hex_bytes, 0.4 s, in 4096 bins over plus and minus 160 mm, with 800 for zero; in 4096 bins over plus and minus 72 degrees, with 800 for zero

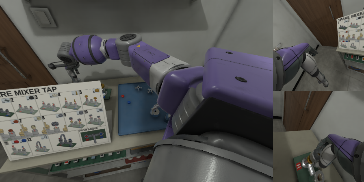R -387 345 479, 0 100 0, -69 0 72, 41, tips 16 18 124, 24 74 125, 6 75 125, -10 42 56. L -424 167 -171, 0 100 0, 86 0 -51, 96, tips 15 12 123, 21 -106 124, 4 -106 125, -13 -107 122. Base. Head -60 43. Camera 486, 0 68 74, 100 0 0

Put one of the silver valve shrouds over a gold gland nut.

7FD800998800800800B9A800800800800800800800800800800800800800800800800800800000800800800800800800800800800800800800800800800800800
